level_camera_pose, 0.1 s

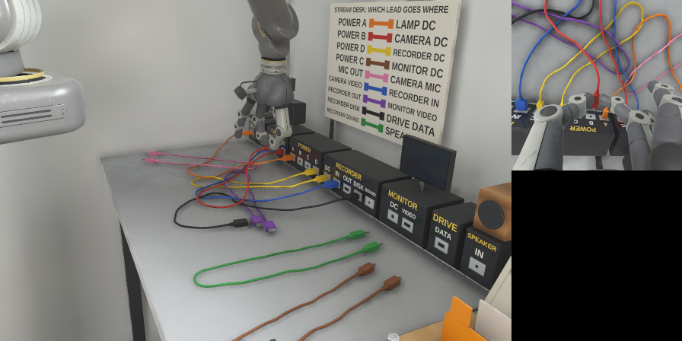R 33 304 1056, -4 99 11, -56 -11 82, 7, tips 0 -17 175, 30 95 176, 0 13 177, -30 98 176. Base. Camera 1267, 0 34 94, 100 0 0
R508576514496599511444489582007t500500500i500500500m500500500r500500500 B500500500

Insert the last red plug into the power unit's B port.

R514582518495599515443485581000t500516493m500476489
